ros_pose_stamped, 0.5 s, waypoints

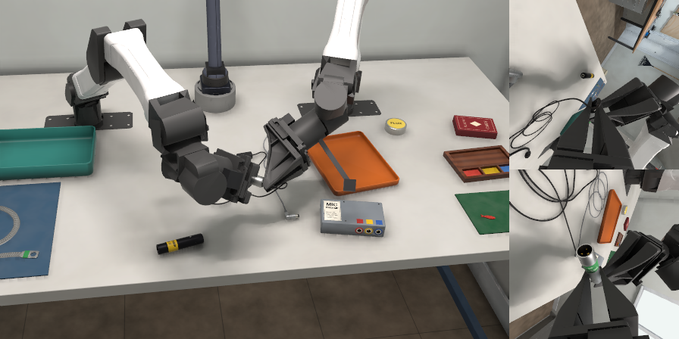R 433 13 106, -26 82 -51, -48 35 80, 19. L 457 51 104, 31 -85 -43, 39 -30 87, 9. Camera 1312 -139 819, -78 15 -61, 15 99 4
right_pose: {position: {x: 0.4333, y: 0.0135, z: 0.1064}, orientation: {x: -0.285, y: 0.822, z: 0.492, w: 0.015}}
right_gripper: {position: 0.0187}
left_pose: {position: {x: 0.4568, y: 0.0514, z: 0.1041}, orientation: {x: 0.805, y: 0.258, z: 0.022, w: 0.534}}
left_gripper: {position: 0.0087}

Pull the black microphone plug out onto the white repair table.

right_pose: {position: {x: 0.4162, y: -0.0045, z: 0.1060}, orientation: {x: -0.246, y: 0.841, z: 0.480, w: -0.043}}
right_gripper: {position: 0.0087}
left_pose: {position: {x: 0.4909, y: 0.1007, z: 0.1013}, orientation: {x: 0.795, y: 0.325, z: 0.100, w: 0.502}}
left_gripper: {position: 0.0000}
